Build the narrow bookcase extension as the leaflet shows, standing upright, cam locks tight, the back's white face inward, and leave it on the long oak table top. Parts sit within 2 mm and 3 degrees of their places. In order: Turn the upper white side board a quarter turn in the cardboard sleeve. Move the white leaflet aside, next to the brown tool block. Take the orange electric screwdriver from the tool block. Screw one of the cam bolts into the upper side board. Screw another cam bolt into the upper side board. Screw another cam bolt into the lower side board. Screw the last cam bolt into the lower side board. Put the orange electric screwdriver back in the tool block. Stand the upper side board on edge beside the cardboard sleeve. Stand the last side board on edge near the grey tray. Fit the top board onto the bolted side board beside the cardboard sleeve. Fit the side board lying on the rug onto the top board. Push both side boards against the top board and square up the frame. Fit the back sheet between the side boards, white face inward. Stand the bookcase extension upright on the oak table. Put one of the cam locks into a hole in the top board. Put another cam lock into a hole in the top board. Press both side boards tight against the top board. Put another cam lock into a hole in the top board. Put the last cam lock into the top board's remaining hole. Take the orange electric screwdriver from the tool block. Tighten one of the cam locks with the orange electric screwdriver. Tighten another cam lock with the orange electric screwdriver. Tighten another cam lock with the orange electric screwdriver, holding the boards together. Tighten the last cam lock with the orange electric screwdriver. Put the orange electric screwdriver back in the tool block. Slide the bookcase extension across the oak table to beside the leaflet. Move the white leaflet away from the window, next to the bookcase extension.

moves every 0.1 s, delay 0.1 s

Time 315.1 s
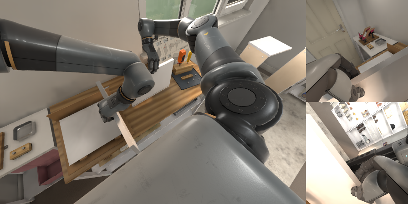C558 R499617381476594478556495417012t517540623i525568624m506569624r486566621e543550344 L461605303482597518585506552012t517468623i525439624m506440626r486440620e431515270 E464558

Rr499499500 L517517508r499501500e517515510
Rr499499500 L511510504r499501500e511509506
Rr499499500 L504502500501500500500r499502500e505502502
Rr499499500 Lr499502499e501498500
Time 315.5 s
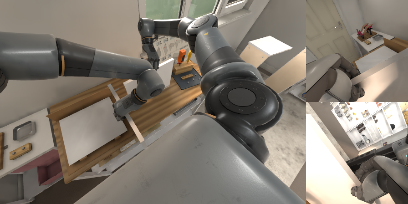C558 R499616381475594478556495417012t517540623i525568624m506569624r486566621e543550344 L469614308482597518585506553012t517468623i525439624m506440626r486439620e439523275 E464558

Rr499499500 Lr499502499
Rr499499500 L501497497r499502499
Rr499499500 Lr499501500
Rr499499500 Lr499501500
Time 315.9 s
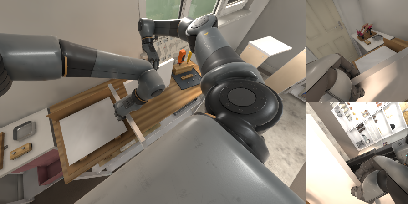C558 R499616381476594478556495417012t517540623i525568624m506569624r486566621e543550344 L469614309482597519585505553012t517468623i525439624m506440626r486440620e439524276 E464558

Rr498499500 L501496496r499501500
Rr498499500 L500497495r499502499
Rr498499500 Lr499502499
Rr498499500 Lr499502499
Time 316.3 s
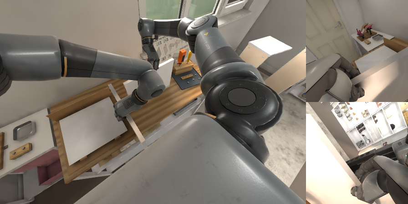C558 R499616381475594478556495417012t517540623i525568624m506569624r486566621e543550344 L469614308482597519585505553012t517468623i525439624m506440626r486439620e439523275 E464558

Rr498499500 Lr499501500
Rr498499500 Lr499501500
R501498499r498499500 L502499498500500500500r499501500
R501501500499500501500r498499500 L504502500r499502500
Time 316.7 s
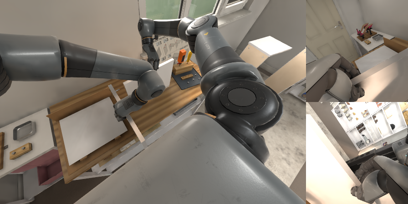C558 R499616381475594478556495417012t517540623i525568624m506569624r486566621e543550344 L469615308482597519585505553012t517468623i525439624m506440626r486439620e439523275 E464558

R500504502498500501500i499481494r498499500 L507506502r499502499
R500504502498500501500i499481494r498499500 L508508503r499502499
R501502501498500501500r498499500 L508508503500501500500r499502499
Rr498499500 L507506502r499501500
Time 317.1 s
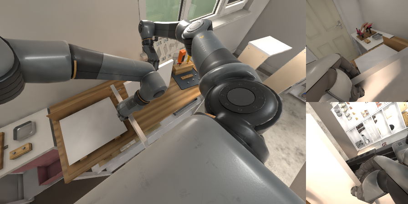C558 R499619382474594476556494417012t517540623i525568624m506569624r486566621e540553344 L471618310482597518585506553012t517468623i525439624m506440626r486440620e442527277 E464558

Rr498499500 L505503500t506466484r499501500
Ri499481493r498499500 Lr499501500
Rr498499500 Lr499502499
R500496498r498499500 Lr499502499
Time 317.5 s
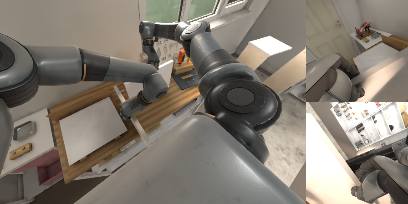C558 R499620382474593475556493417012t517540623i525568624m506570624r486566621e540554344 L473621311482597518585506552012t517468623i525439624m506440626r486439620e444529278 E464558

Rt506529485i499481494r498499500 Lr499502499
Ri499481494r498499500 Lr499501500
Ri499481494r498499500 Lr499501500
Ri499481494r498500500 L500496497r499501500
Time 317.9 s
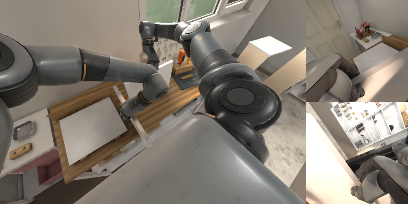C558 R499620382474593475556493417012t517540623i525568624m506569624r486566621e540554344 L473621311482597518585506552012t517468623i525439624m506440626r486440620e444529278 E464558

Ri499481494r498501500 Lr499502500
Rt504530484i499480493m500490496r498497499 L500496497500500501500r499502500
Ri499480493r498497499 Lr499502499
Rt503530484i499480493r500495498 Lr499502499
